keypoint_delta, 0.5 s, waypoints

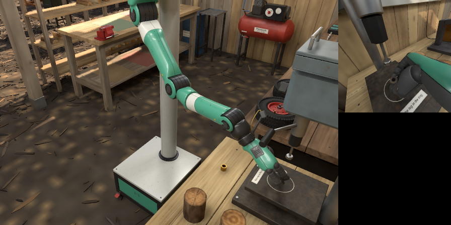R 417 733 686, 67 74 3, 5 0 -100, 20, tips 21 37 153, 29 77 155, 6 76 154. Camera 885, 0 56 83, 100 0 0

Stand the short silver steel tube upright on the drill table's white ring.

R501511500501500485500500514t500504499i500497499m500499499
